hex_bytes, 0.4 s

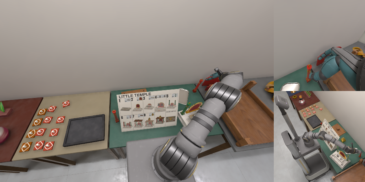R 530 562 580, -37 83 43, 76 0 65, 34, tips 13 8 104, 13 71 106, 5 37 62. Base. Camera 789, 0 78 63, 100 0 0

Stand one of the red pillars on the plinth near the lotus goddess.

81F8A59C876D8088F8937800800800800800800800800800800800800
